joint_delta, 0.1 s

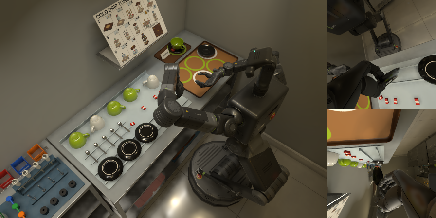R joints 55 58 -74 124 -20 17 -60, 406 -21 183, 52 73 44, -39 66 -64, 31, tips 15 24 124, 21 70 126, 4 70 126, -13 70 121, -27 73 110. L joints -32 132 47 115 129 -73 -104, 398 232 221, 48 14 -86, 74 47 49, 0, tips 17 -43 122, 23 -58 124, 6 -57 123, -10 -43 56, -22 -42 51. Torso joints 245. Base. Camera -204 837 1284, 43 -39 -81, -67 -74 0

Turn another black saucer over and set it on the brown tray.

R411401561470536521382501t500500500i500500500m500500500l500500500 L505521507469551505574500t501484492i498510496m499511495r500500499l501500500 B500500500
